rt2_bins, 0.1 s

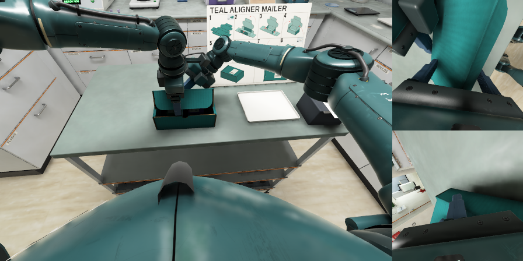R 599 3 940, -1 70 -72, 0 -72 -70, 0. L 508 19 978, 20 0 -98, -98 0 -20, 91. Base. Head -5 52. Camera 104 -7 1321, 61 -5 -79, -9 -100 0

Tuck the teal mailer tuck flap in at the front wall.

0 128 128 128 128 128 128 255 129 128 128 128 127 127 45 128 128 128 128 128
